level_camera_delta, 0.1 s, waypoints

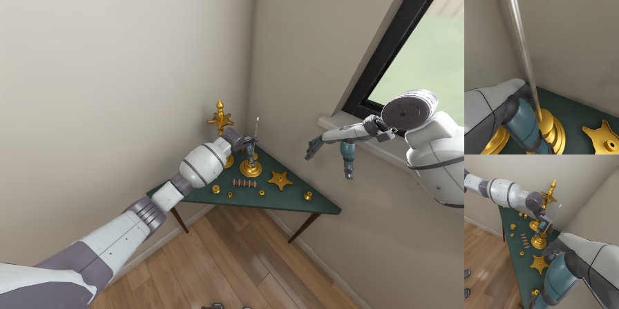R 339 453 360, 4 97 -24, -59 21 78, 119, tips 21 -14 152, 30 130 154, 6 130 154. L 114 692 610, 39 91 -13, -5 -12 -99, 83, tips 21 12 152, 22 -129 153, 9 -54 92. Base. Head 6 48. Camera 805, 0 74 67, 100 0 0

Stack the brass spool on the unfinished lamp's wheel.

R500499500502500500500t500500500i500500500m500500500 L500499500500500500501t501501500i500499500m500501500 B500500500 E496500
